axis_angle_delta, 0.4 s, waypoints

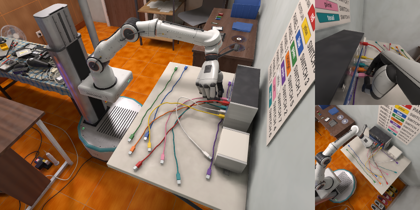R 844 -99 29, 43 -14 -89, -21 -98 5, 0, tips 24 52 155, 26 81 157, 9 62 105, -14 57 94, -30 56 84. Base. Camera 835 -800 698, -29 62 -73, 93 37 -5

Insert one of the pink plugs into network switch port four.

position: 0.4 0.1 0.0; rotation: -0.99 0.13 -0.01 0.5; thumb: 0.1 0.4 -0.1; index: 0.1 -0.7 -0.3; middle: 0.0 0.0 -0.1; ring: 0.0 0.0 -0.1; little: 0.0 0.0 0.0
base: 0.0 0.0 0.0
